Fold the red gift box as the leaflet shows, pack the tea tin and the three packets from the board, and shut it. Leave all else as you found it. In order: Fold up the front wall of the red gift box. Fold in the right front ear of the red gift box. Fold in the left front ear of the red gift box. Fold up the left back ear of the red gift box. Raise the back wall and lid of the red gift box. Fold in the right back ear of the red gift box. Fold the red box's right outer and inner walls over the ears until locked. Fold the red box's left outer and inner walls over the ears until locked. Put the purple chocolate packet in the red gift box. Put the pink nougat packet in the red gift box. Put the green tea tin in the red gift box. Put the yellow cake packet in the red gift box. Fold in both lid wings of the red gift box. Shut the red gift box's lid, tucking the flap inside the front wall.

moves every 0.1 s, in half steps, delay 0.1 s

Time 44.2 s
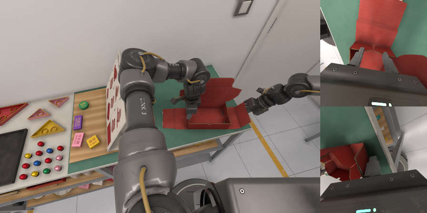C557 R602689357453588505588547499000e674591322 L530676352501600501501499600053e478580335

R474454509530516506540
R478468510521512505500
hold
hold
hold
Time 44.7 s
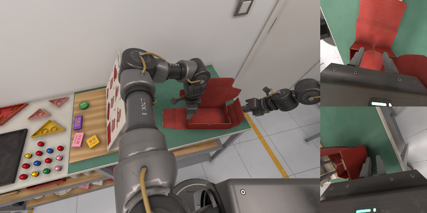C557 R598680357453584527587549499023e681591318 L530676352501600501501499600054e478580335

hold
hold
hold
R501490515507504508500
R499474522516510516500
R475472519521514522500
